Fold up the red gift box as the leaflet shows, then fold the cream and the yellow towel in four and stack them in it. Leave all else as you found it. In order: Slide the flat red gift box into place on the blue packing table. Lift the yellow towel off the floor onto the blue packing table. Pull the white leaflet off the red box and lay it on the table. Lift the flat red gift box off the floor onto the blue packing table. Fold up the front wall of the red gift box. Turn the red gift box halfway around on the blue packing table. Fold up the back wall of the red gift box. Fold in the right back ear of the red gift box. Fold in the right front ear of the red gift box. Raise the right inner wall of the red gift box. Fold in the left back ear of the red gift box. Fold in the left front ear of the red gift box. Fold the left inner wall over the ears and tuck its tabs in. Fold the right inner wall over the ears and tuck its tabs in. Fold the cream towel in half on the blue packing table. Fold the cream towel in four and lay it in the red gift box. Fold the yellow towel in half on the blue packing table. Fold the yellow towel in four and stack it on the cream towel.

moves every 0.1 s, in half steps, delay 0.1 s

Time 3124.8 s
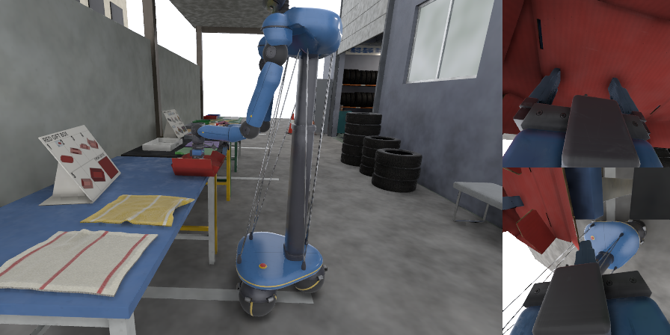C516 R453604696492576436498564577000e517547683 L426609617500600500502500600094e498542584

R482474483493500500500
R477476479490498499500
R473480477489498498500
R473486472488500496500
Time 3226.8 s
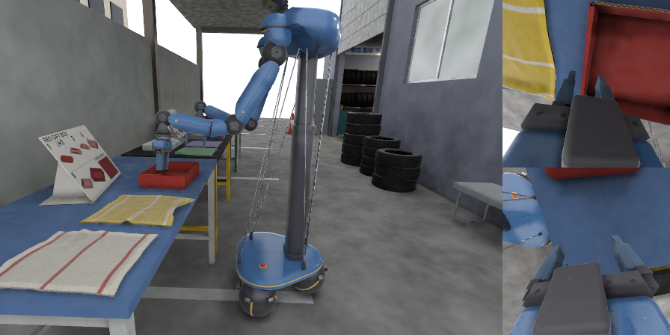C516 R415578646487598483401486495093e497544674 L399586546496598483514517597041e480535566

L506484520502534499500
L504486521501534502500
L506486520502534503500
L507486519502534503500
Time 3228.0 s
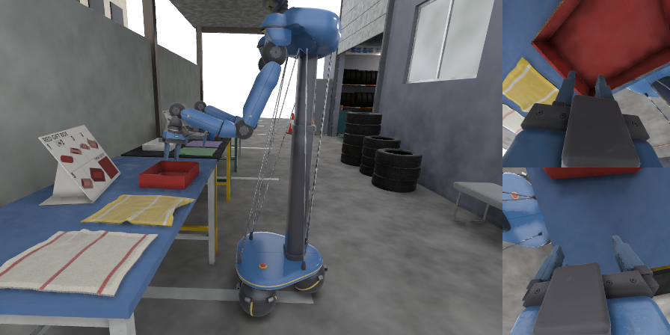C516 R415578646487598483401486495093e497544674 L405579564483599497581516556041e493541570

L521500541504532500500
L518500540506532501500
L520500542506534501500
L521498541503534501500
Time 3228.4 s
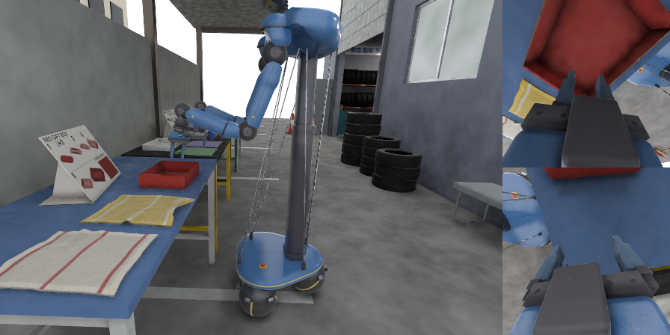C516 R415578646487598483401486495093e497544674 L410579573483598505593514534041e497543571

L520498539503534501500
L519498538504532500500
L518500531504526500500
L513500525503520501500
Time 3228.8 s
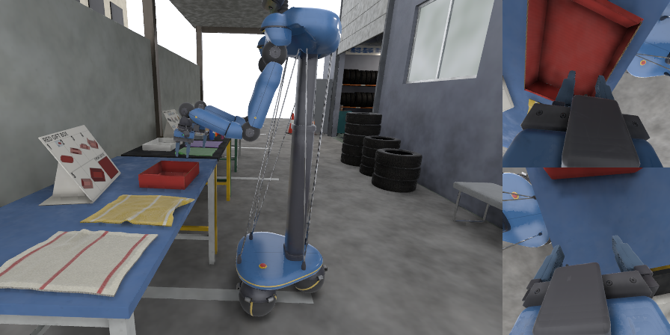C516 R415578646487598483401486495093e497544674 L414578581485598511598514512041e500544573

L509500518503516501500
L506500510503510501500
L503500505
hold
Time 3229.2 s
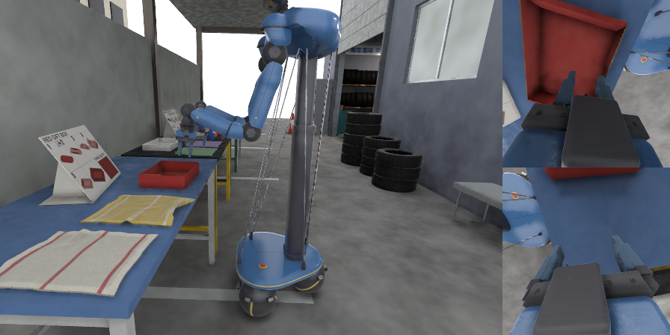C516 R415578646487598483401486495093e497544674 L416579584485598514599514504041e501544573

L500498500
hold
R501494502 L500494500
R501480502e500482500 L500482500e500482500
R500466500e500464500 L500466500e500464500
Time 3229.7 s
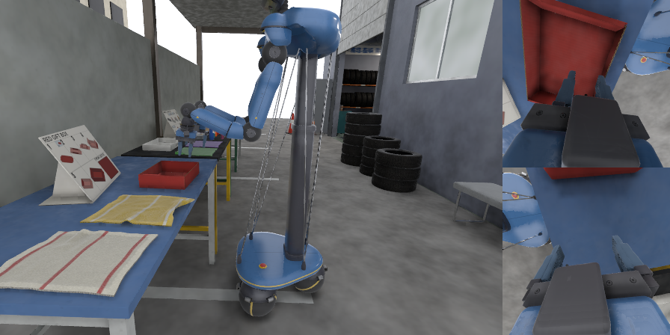C516 R415577647487598483401486495093e497542674 L415578584485598514599514504041e500543573

R500458500e500456500 L502458499e500456500
R502462499e500458500 L502462499e502458499
R500472500e500470500 L502472499e500470500
hold
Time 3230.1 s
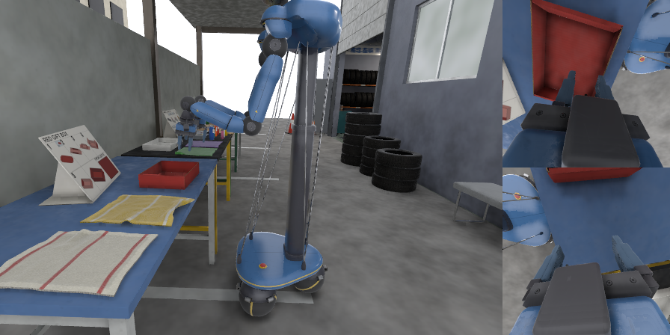C516 R415568646487598483401486495093e497534674 L415569584485598514599514504041e501534573

hold
R500500500 L498500501
hold
hold
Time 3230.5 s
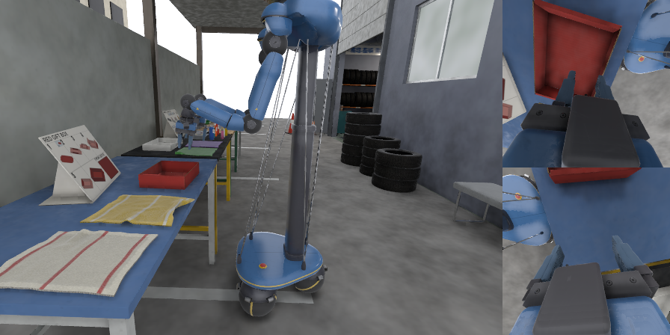C516 R415568647487598483401486495093e497534674 L415569584485598514599514504041e501534573

hold
B501504500
B501509500
B502515500
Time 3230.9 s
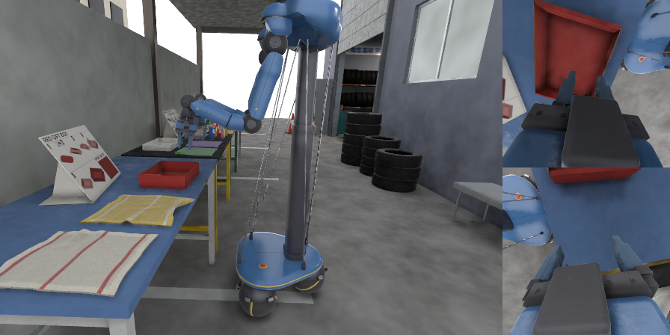C516 R415568646487598483401486495093e497534672 L415568584485598514599514504041e500534571

B503520501
B505526501
B505531500
B506536500
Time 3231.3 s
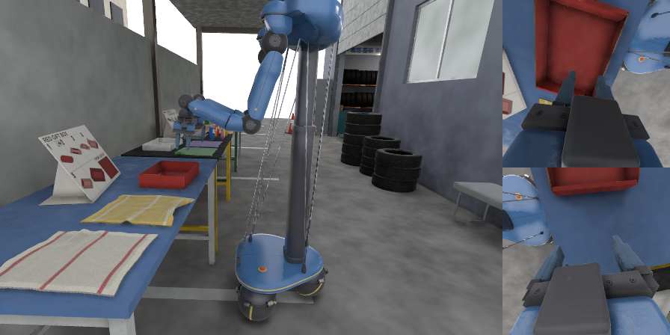C516 R414568636487598483401486495093e495534661 L414568573485598514599514504041e499534560

B506540501
B507544501
B508548500
B509553500
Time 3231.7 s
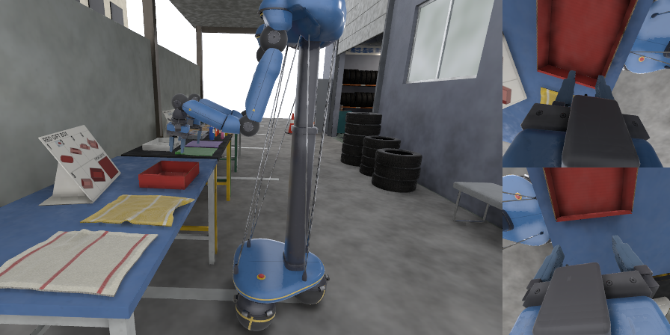C516 R411568617487598483401486495093e493534642 L412568555485598514599514505041e496534540

B509556501
B509559501
B510562501
B511564501
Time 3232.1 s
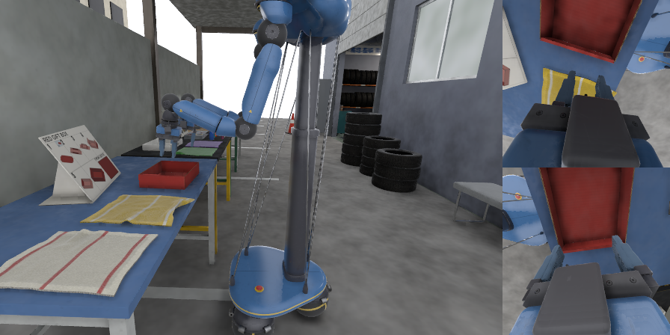C516 R408568591487598483401486495093e489534615 L408569529485598514599514505041e493534514

B511566501
B511568501
B511569501
B511569501
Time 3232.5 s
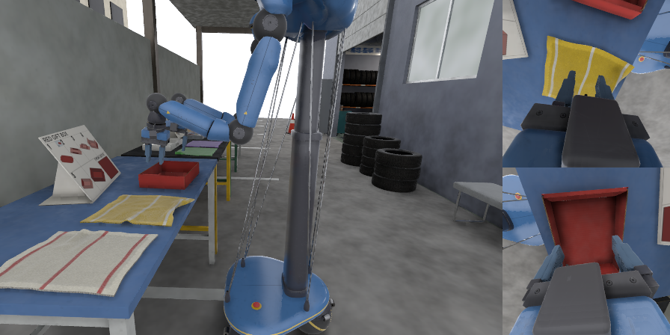C516 R404568561487598483401486495093e485534585 L405569499485598514599514505041e489534484

B511569501
B511569501
B511568500
B511567500
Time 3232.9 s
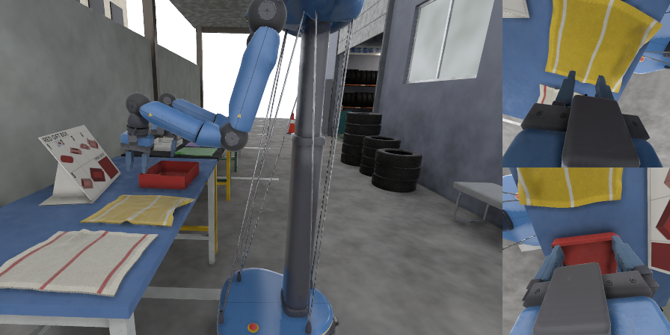C516 R400568529487598483401486494093e481534554 L401569467485598514599514505041e486534453

B510565501
B510563501
B510560501
B509558501
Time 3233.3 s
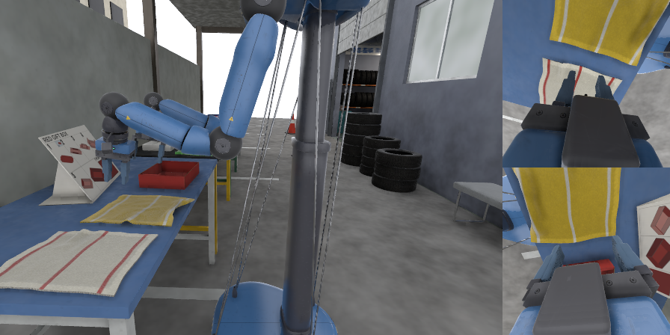C516 R396568500487598483401486494093e477534526 L397569438485598514599514505041e482534425

B509555501
B508551500
B508546501
B507542501
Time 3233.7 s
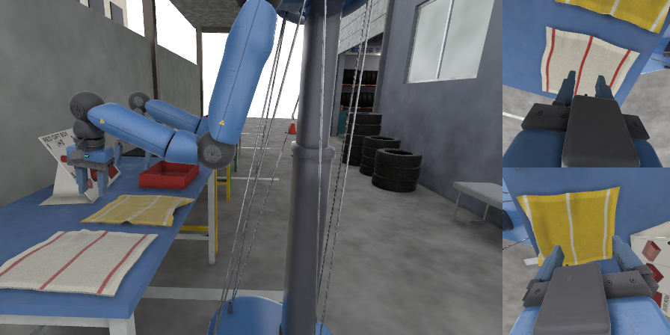C516 R393568476487598483401486494093e475534503 L395569414485598514599514506041e480534401

B506538501
B505533500
B504528500
B504523500
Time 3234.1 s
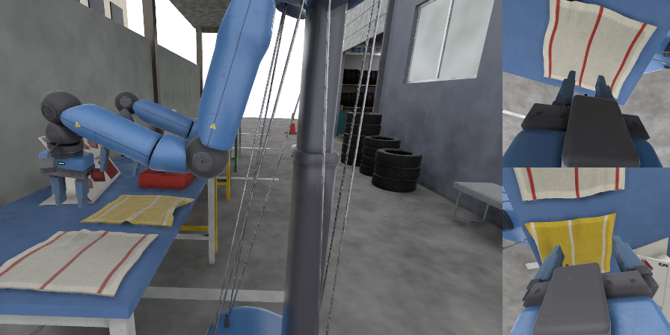C516 R391568460487598483401486494093e473534487 L393569397485598514599514506041e478534386

B503518500
B502512500
B501506500
hold
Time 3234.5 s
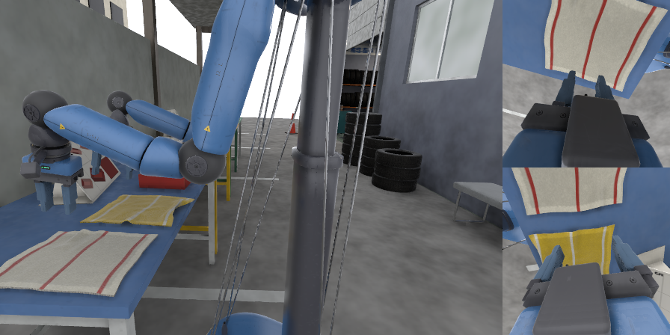C516 R390568452487598483401486494093e472534482 L392569390485598514599514506041e477534380

hold
hold
hold
hold
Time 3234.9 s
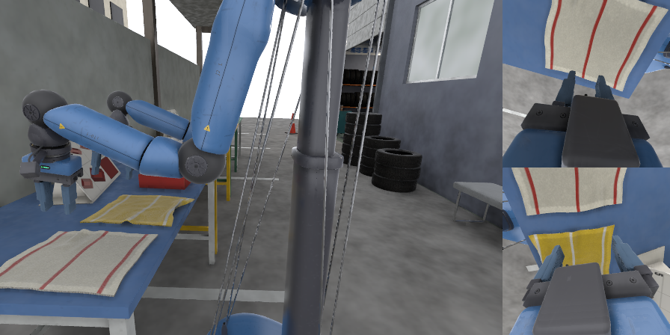C516 R390568453487598483401486494093e472534482 L392568391485598514599514506041e477534381

hold
hold
hold
hold
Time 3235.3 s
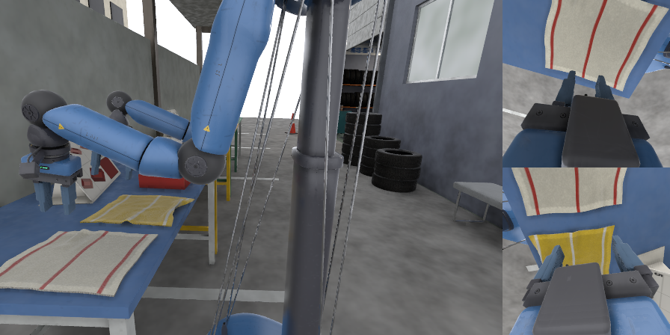C516 R390568453487598483401486494093e472534482 L392569390485598514599514506041e477534380

R500508496502500499460 L499508498499500498504
R500518488503502498460 L497518492498502497500
R499526479505504497460 L497528488495502496500
R500534474504504495500 L495536484495504496500
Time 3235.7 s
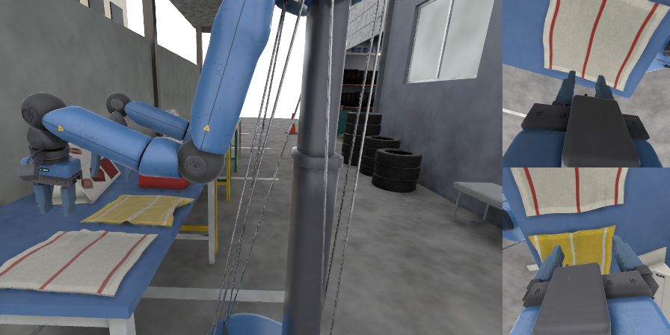C516 R390571451488598485401487495087e471533481 L391571389487598513599513505041e476534380

R500546469506504494464 L493546481494504494500
R499554465508506495500 L492552477493504493500
R500554462510506494500 L492554477491506494500
R500554462509506492500 L492556477490506492500
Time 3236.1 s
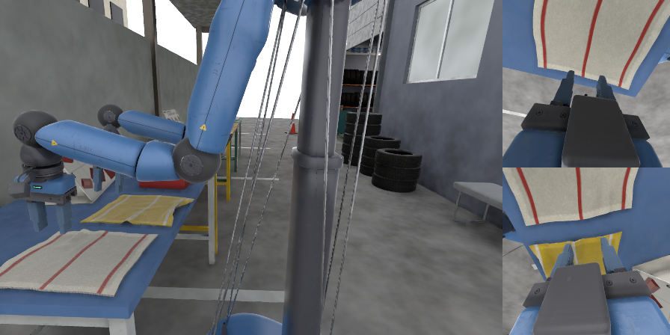C516 R390581444492599491400492498048e468532477 L390582385492599508600508501045e474533380

R497556462507506493500 L492558477492504491500
R497556462507506493500 L492556477493504493500
R499558465507506493500 L494556480492504495500
R499558472507504496500 L493556485493502497500
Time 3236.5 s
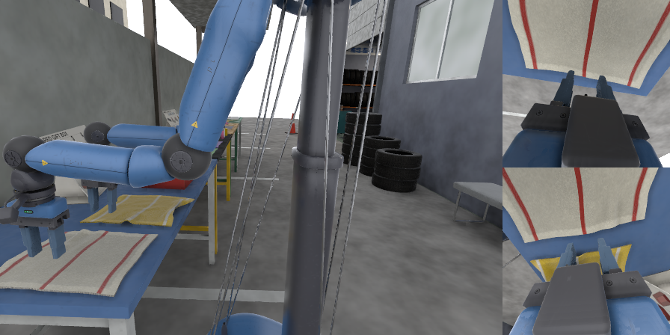C516 R390594435498600497400498502043e461529471 L388595380498600502600502497045e468531380

R501552483503502498500 L497550492496502498500
R501546494 L501540497
R502534499 L502530499
R502524499 L500522500
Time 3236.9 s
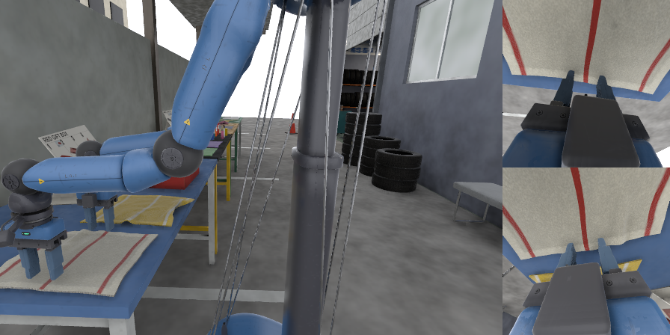C516 R390606432500600500400500504043e458526468 L388606378500600500600500496045e466530379

R500512500 L500512500
hold
hold
hold
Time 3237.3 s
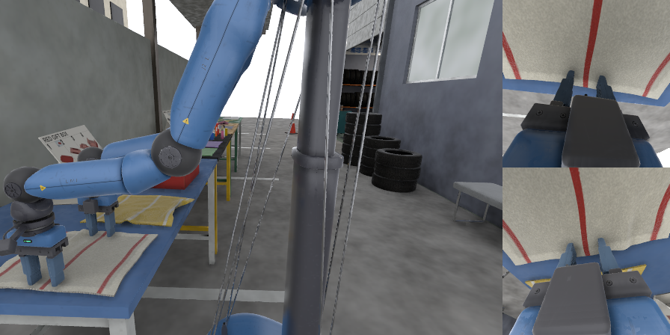C516 R390608432500600500400500504043e458526468 L388608378500600500600500496045e465530379

L501498502
hold
R504498500 L506500501
R509498499 L509500499
hold
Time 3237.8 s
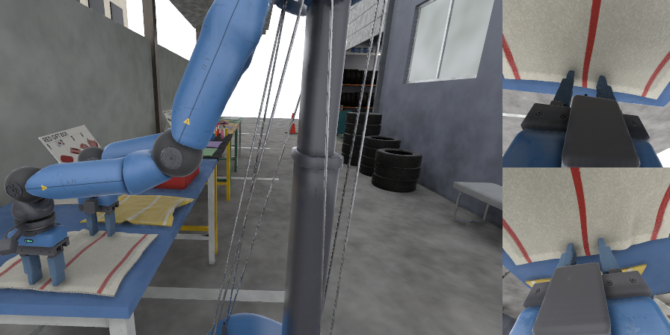C516 R390608432500600500400500504043e459527468 L388608378500600500600500496045e466530379

R504500500
hold
hold
hold
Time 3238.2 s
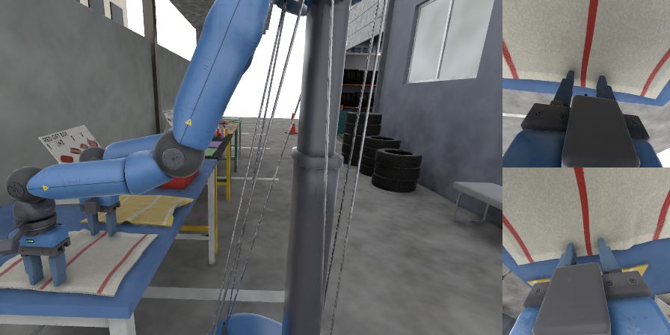C516 R391608432500600500400500504043e459527468 L389608378500600500600500496045e467531379

hold
L503498501
hold
hold
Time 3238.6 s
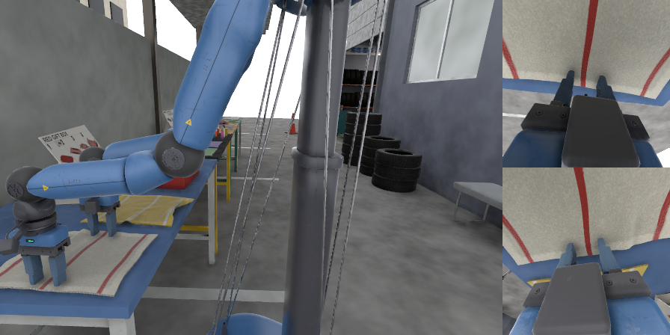C516 R391608432500600500400500504043e459527468 L389608378500600500600500496045e467531379

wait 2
R500502500 L500502500
hold
L500502500
R500502500 L500502500
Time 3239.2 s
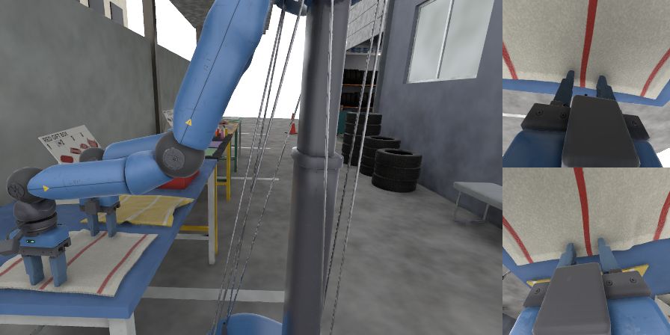C516 R391608432500600500400500504043e459527468 L389608378500600500600500496045e467531379

hold
R501502502 L501502502
hold
hold
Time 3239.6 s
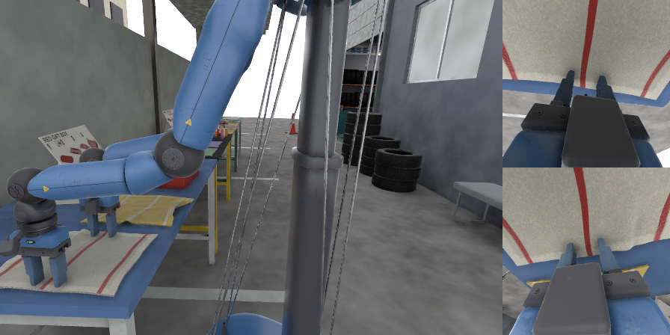C516 R391608432500600500400500504043e459527468 L389608378500600500600500496045e467531379

hold
R500502500500500500497 L500502500500500500497
hold
L500502500
R500502500 L500504500
R500504500500500500497 L500504500500500500497
